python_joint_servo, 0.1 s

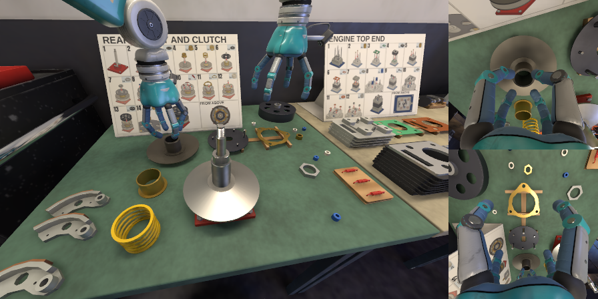R joints 97 48 -103 82 -72 68 93, 533 -215 154, 1 0 -100, -70 72 0, 118, tips 0 -66 123, 65 0 123, 0 65 123, -65 0 123. L joints 98 21 -115 66 -61 57 -7, 524 74 66, -1 -1 -100, 51 -86 0, 40, tips 0 26 123, 27 0 123, 0 -27 123, -27 0 123. Torso joints 464. Base. Head -9 38. Camera 162 -14 270, 78 -13 -62, -16 -99 0
right.servo_j([1.697, 0.834, -1.792, 1.431, -1.256, 1.190, 1.628])
right.gripper.move(0.118)
right.move_thumb(0.000, -0.066, 0.123)
right.move_index(0.065, 0.000, 0.123)
right.move_middle(0.000, 0.065, 0.123)
right.move_ring(-0.065, 0.000, 0.123)
left.servo_j([1.711, 0.360, -2.005, 1.147, -1.069, 0.992, -0.114])
left.gripper.move(0.040)
left.move_thumb(0.000, 0.026, 0.123)
left.move_index(0.027, 0.000, 0.123)
left.move_middle(0.000, -0.027, 0.123)
left.move_ring(-0.027, 0.000, 0.123)
torso.move(0.464)
base.move(0.000, 0.000, 0.000)
head.move(-0.163, 0.664)

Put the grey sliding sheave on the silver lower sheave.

right.move_index(0.066, 0.000, 0.123)
right.move_middle(0.000, 0.066, 0.123)
right.move_ring(-0.066, 0.000, 0.123)
left.servo_j([1.709, 0.358, -2.006, 1.144, -1.069, 0.991, -0.107])
left.gripper.move(0.045)
left.move_thumb(0.000, 0.031, 0.123)
left.move_index(0.031, 0.000, 0.123)
left.move_middle(0.000, -0.031, 0.123)
left.move_ring(-0.031, 0.000, 0.123)
